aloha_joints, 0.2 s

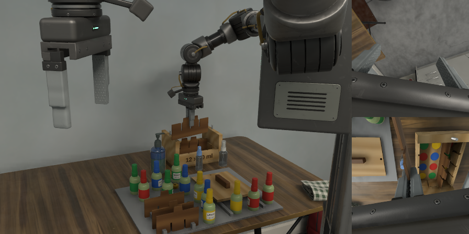R joints 85 72 -113 94 -62 -3 -117, 408 -556 956, 0 0 -100, 75 -67 0, 4. L joints -8 135 11 125 -61 36 142, 368 445 1300, 0 0 -100, 0 100 0, 110. Torso joints 893. Base. Camera 127 914 1441, 22 -93 -29, -97 -23 0
[-0.131, 2.363, 0.193, 2.180, -1.057, 0.621, 2.484, 1.00, 1.480, 1.260, -1.979, 1.638, -1.081, -0.055, -2.043, 0.03, 0.893, 0.000, 0.000, 0.000]

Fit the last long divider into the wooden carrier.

[-0.133, 2.363, 0.193, 2.180, -1.056, 0.620, 2.483, 1.00, 1.512, 1.273, -2.045, 1.455, -1.045, 0.042, -2.241, 0.00, 0.894, 0.000, 0.000, 0.000]
